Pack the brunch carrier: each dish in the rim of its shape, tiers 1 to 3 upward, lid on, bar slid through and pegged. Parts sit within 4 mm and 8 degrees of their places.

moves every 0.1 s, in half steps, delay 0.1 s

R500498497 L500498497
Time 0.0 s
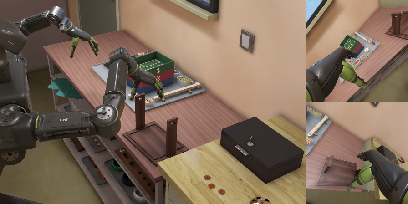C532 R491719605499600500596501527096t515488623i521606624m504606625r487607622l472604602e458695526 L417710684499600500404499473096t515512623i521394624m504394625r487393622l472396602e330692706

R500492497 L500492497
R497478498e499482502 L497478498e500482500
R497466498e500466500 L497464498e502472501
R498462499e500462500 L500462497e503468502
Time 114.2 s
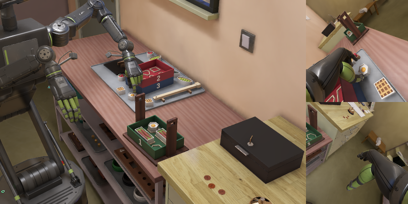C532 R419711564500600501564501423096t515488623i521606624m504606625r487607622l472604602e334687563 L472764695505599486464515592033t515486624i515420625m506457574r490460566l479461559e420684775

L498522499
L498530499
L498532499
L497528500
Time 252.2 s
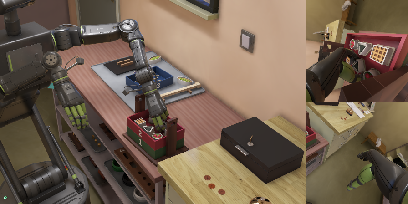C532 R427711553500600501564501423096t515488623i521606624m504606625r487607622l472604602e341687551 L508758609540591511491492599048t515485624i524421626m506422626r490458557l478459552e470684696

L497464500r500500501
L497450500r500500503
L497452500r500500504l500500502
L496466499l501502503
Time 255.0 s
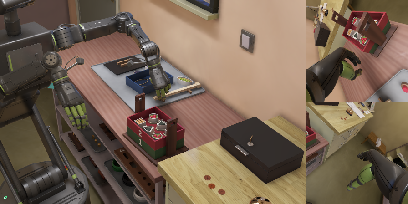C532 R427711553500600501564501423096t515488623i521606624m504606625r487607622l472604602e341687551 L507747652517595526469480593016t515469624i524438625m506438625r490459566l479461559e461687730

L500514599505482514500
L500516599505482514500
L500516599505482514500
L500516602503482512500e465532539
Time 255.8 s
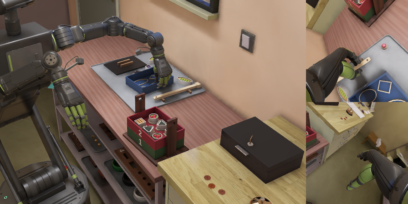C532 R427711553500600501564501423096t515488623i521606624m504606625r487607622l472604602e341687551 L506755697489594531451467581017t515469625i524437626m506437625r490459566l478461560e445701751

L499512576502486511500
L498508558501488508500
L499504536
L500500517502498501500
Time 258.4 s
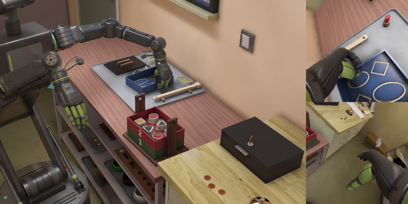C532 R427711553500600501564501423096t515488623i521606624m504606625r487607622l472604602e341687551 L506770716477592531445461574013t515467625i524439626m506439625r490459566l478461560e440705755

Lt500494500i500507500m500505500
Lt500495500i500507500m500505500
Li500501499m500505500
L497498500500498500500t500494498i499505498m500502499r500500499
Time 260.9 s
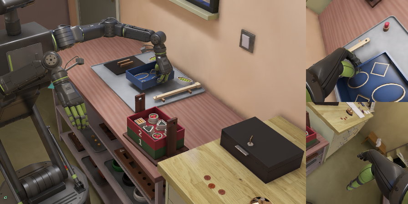C532 R427711553500600501564501423096t515488623i521606624m504606625r487607622l472604602e341687551 L506762716477592530444462573001t515461624i524445626m506444625r490458556l478459551e440705755

L495446469502488501500
L493438453500482500500
L492434437500476500500
L489434427500472500500
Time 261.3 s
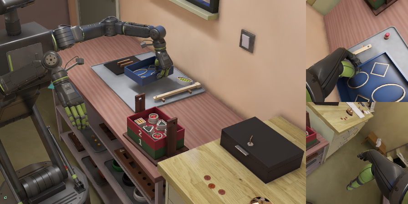C532 R427711553500600501564501423096t515488623i521606624m504606625r487607622l472604602e341687551 L506751710474592528438462568001t515461624i524445626m506444625r490458556l478459551e442703754

L489438423502470501500
L490438421502470501500
L490438421500470500500
L488438422500470500500
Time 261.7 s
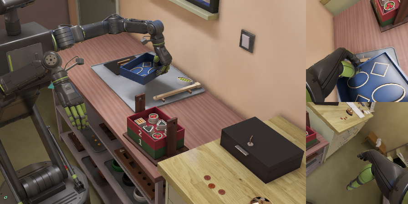C532 R427711553500600501564501423096t515488623i521606624m504606625r487607622l472604602e341687551 L504738692469592522424462553001t515461624i524445626m506444625r490458556l478459551e449697748

L488438422500470500500
L489440423500468500500
L489440423500468500500
L488446422500470500500e530452442
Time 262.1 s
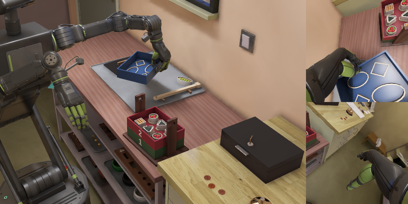C532 R427711553500600501564501423096t515488623i521606624m504606625r487607622l472604602e341687551 L502725675465593514414463534001t515461624i524445626m506444625r490458556l478459551e457689738

L487452419500468500500
L487464416500466500500
L486478413499466502500
L488488412497466500500
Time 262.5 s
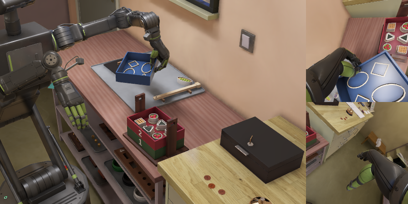C532 R427711553500600501564501423096t515488623i521606624m504606625r487607622l472604602e341687551 L500715656464593506408463512001t515461624i524445626m506444625r490458556l478459551e463679724

L487494409498464499500
L485496408500464500500e510466415
L484496409500464500500
L486496411500464500500
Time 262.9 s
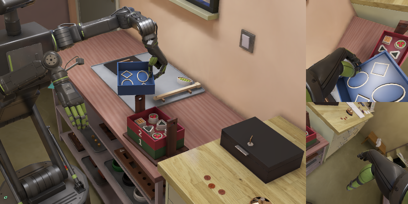C532 R427711553500600501564501423096t515488623i521606624m504606625r487607622l472604602e341687551 L498715636464593495408464487001t515461624i524445626m506444625r490458556l478459551e467672706

L486496411500464500500
L486496411498464499500
L486498411498466499500
L486508421500470500500
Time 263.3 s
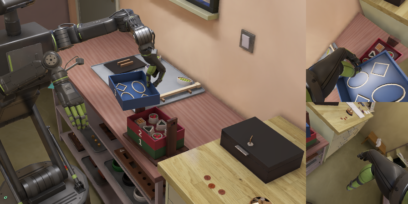C532 R427711553500600501564501423096t515488623i521606624m504606625r487607622l472604602e341687551 L496714615467594486415465462001t515461624i524445626m506444625r490458556l478459551e466668685

L487522433500474500500
L490544453498482499500e488514445
L494562471498488499500
L498574489
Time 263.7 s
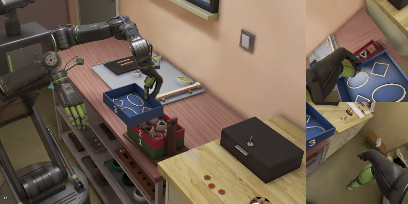C532 R427711553500600501564501423096t515488623i521606624m504606625r487607622l472604602e341687551 L494720600472594480423465446001t515461624i524445626m506444625r490458556l478459551e463670668

L498578499
L498566503
L498548503
L496526502
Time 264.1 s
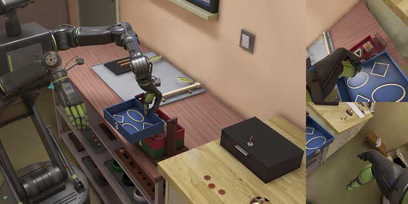C532 R427711553500600501564501423096t515488623i521606624m504606625r487607622l472604602e341687551 L494737598472594479425466444001t515461624i524445626m506444625r490458556l478459551e465677667

L497510500
L497500500
hold
hold
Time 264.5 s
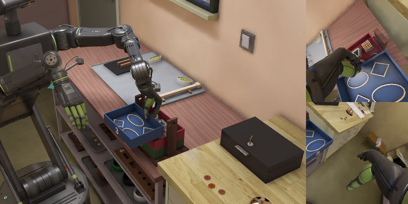C532 R427711553500600501564501423096t515488623i521606624m504606625r487607622l472604602e341687551 L494741598472594479425466444001t515461624i524445626m506444625r490458556l478459551e465679667

hold
hold
hold
hold
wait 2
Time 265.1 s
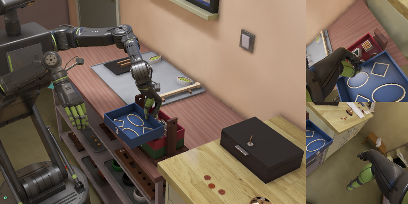C532 R427711553500600501564501423096t515488623i521606624m504606625r487607622l472604602e341687551 L494741598472594479425466444001t515461624i524445626m506444625r490458556l478459551e465679667

L499496502
L500496503
L502496507
L504496508
L505496506
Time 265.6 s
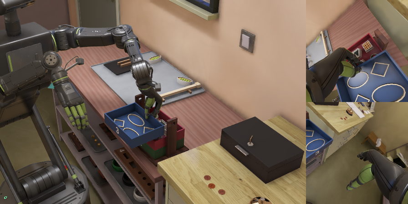C532 R427711553500600501564501423096t515488623i521606624m504606625r487607622l472604602e341687551 L495741599472594479425466444001t515461624i524445626m506444625r490458556l478459551e465679668

L505496506
L505496506
L505496506
hold
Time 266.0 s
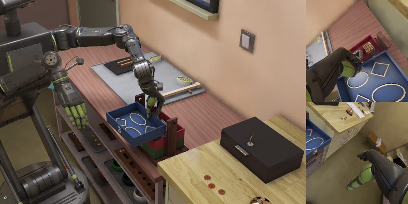C532 R427711553500600501564501423096t515488623i521606624m504606625r487607622l472604602e341687551 L497741600472594479425466444001t515461624i524445626m506444625r490458556l478459551e466680669

L498496503
hold
L497496500
hold
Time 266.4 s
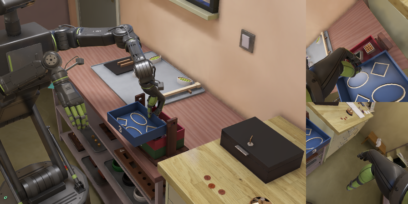C532 R427711553500600501564501423096t515488623i521606624m504606625r487607622l472604602e341687551 L498741601473594479425466444001t515461624i524445626m506444625r490458556l478459551e466680669

L500496503
L507496508
L515498513
L526498522e501498508
L536498529
